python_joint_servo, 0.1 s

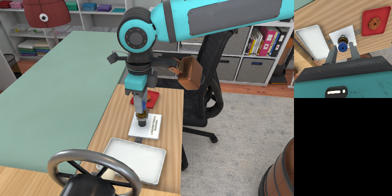R joints -28 28 75 0 77 -166, 825 408 847, 0 1 -100, 24 -97 -1, 38. Camera 587 770 1242, 39 -65 -65, -87 -50 -2
arm.servo_j([-0.489, 0.484, 1.306, 0.005, 1.345, -2.899])
arm.gripper.move(0.038)

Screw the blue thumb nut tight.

arm.servo_j([-0.490, 0.485, 1.304, 0.002, 1.347, -2.928])
